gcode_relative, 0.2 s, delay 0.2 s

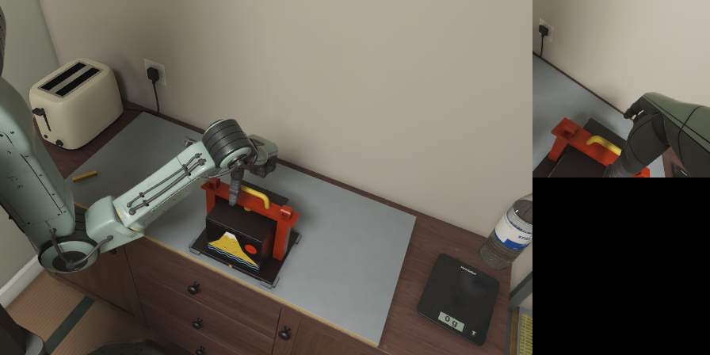R 448 -224 1067, 5 1 -100, 100 -7 5, 83, tips 19 -13 147, 20 125 148, 8 52 90, -13 49 79. Base. Camera -183 -499 1798, 65 24 -72, 41 -91 7

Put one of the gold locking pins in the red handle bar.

G91 G1 X-0.5 Y0.7 Z-0.1 A0.0 B0.0 C0.0 S82.3
M100 (base) 0.0 0.0 4.6
